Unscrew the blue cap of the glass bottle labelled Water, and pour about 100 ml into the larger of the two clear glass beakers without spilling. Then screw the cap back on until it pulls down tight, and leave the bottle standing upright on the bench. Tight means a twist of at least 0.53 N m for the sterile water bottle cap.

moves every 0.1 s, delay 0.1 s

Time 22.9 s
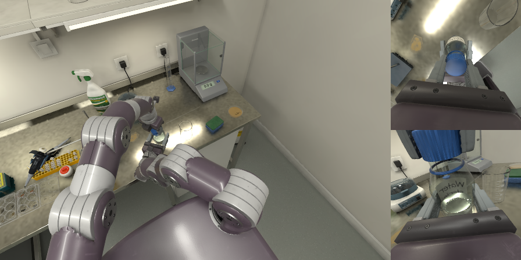C554 R453704394525500597597504475070e472649314 L453686382501598520590507458042e448592311

L500497498
R500498499500499501500 L500489496
L500479494
R500498498500500500500 L497470488
R502498497 L492466482
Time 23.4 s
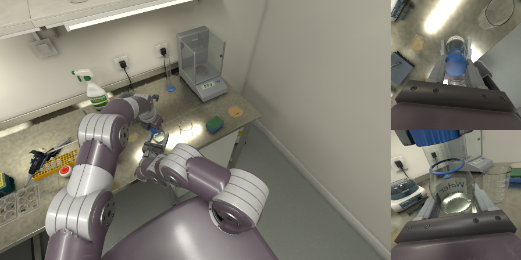C554 R453704394524501597597504476070e472648314 L453682381501598521590508458042e448588310

R509497495498503498500 L484469475
R517496492496506496500 L477475468
R525494488494509494500 L473481465
R533492485492511493500 L471485464
R537491484491513493500 L471486464
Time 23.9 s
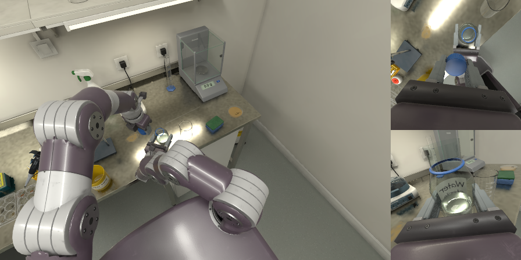C554 R460704391532505595595497468070e471643315 L443667367502598521590508458042e442568301

R539491484491514492500 L471486464
R539491484491514491500 L472488465
R539492485491513491500 L475489469
R539492487491513492500 L481492475
R539491490491514492500 L487494483
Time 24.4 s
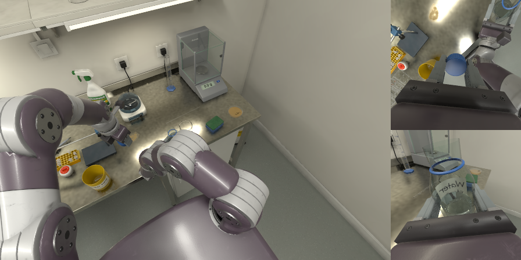C554 R480700383554514583583476450070e472630317 L428660350501598521590508458042e434555289

R540491495490514492500 L494497491
R540492500490513492500
R539492507490513491500 L501499499500501500500
R536491512490512490500
R526492512489509490500 L500499499
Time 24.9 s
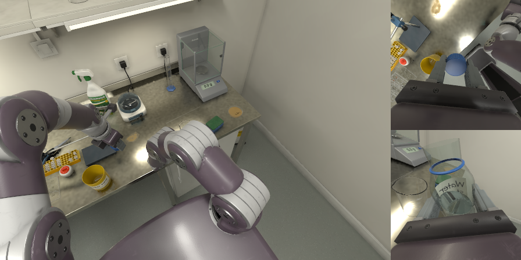C554 R499697381573518566566457439070e477623326 L424659346501598521590508458042e432552286

R515493509488505489500
R505493506487502488500
R498494503487501488500
R496494502487500489500
R496494503487500489500
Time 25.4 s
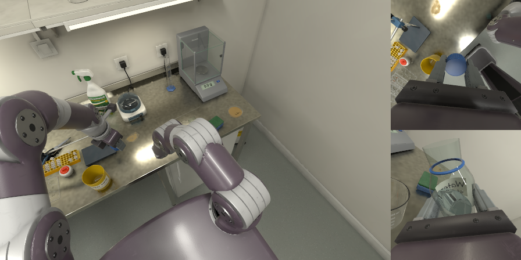C554 R509693387584515553547431445070e480624332 L424659345501598521590508457042e432552286

R498495502488500489500
R499497501489500490500
R499498500490500491500
R500499499491500492500
R500498499493499493500
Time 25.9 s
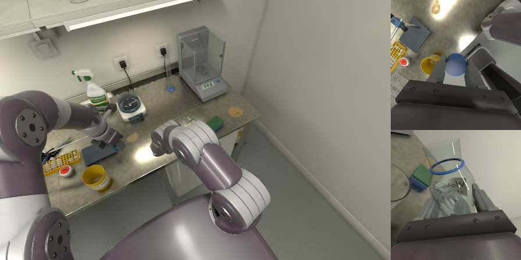C554 R507692389587510549530411465070e478627333 L424659345501598521590508457042e432552286

R500498498495499495500
R500498498497500498500
hold
hold
hold
